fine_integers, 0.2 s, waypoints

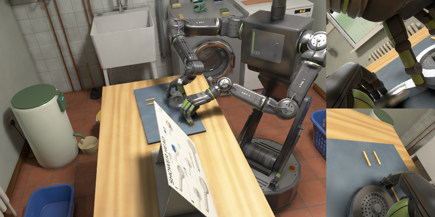R 451 -283 911, 1 -1 -100, 10 -99 1, 96, tips 15 -11 123, 24 105 124, 7 107 125, -10 41 60, -22 40 55. L 507 -172 897, 43 -25 -87, -76 42 -49, 19, tips 15 -28 124, 21 -62 126, 3 -62 125, -12 -61 122, -27 -58 110. Base. Camera 1352 600 1766, -54 -60 -58, -69 72 -10
45095,-28259,91134,31305,1597,75,9600,1489,-1134,12318,2413,10516,12417,657,10708,12496,-982,4119,6011,-2197,3978,5450,50712,-17160,89717,-14281,24295,-6433,1874,1486,-2802,12407,2112,-6165,12557,315,-6186,12482,-1213,-6068,12179,-2729,-5845,10957,0,0,0

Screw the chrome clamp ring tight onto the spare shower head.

45108,-28413,91107,30312,8077,87,9600,1484,-1206,12285,2335,10599,12380,655,10657,12497,-982,4019,6511,-2097,3878,5850,50755,-17129,89371,-14323,24294,-6388,381,1630,-5396,11512,2064,-4444,11864,441,-5189,12034,-1176,-5731,12081,-2722,-5840,10959,-1,-5,-2
